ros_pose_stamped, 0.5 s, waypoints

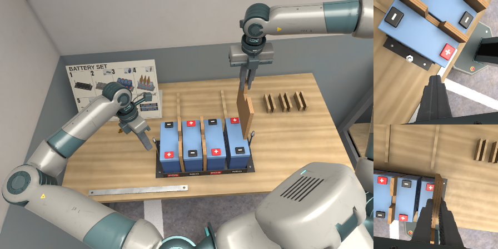R 572 -101 385, 1 -1 -100, -18 -98 1, 12. L 502 286 238, -20 -16 -97, -84 -48 26, 0. Base. Camera 14 195 1072, 55 -7 -84, -22 -97 -6
right_pose: {position: {x: 0.5720, y: -0.1010, z: 0.3847}, orientation: {x: 0.996, y: -0.089, z: 0.003, w: 0.004}}
right_gripper: {position: 0.0123}
left_pose: {position: {x: 0.5018, y: 0.2865, z: 0.2376}, orientation: {x: 0.860, y: -0.493, z: -0.049, w: 0.122}}
left_gripper: {position: 0.0000}
base: {forward: 0.0000, left: 0.0000, turn_left: 0.000}

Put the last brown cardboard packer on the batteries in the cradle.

right_pose: {position: {x: 0.5443, y: -0.0319, z: 0.3464}, orientation: {x: 0.996, y: -0.088, z: 0.002, w: 0.002}}
right_gripper: {position: 0.0083}
left_pose: {position: {x: 0.5017, y: 0.2866, z: 0.2376}, orientation: {x: 0.860, y: -0.493, z: -0.048, w: 0.122}}
base: {forward: 0.0000, left: 0.0000, turn_left: 0.001}
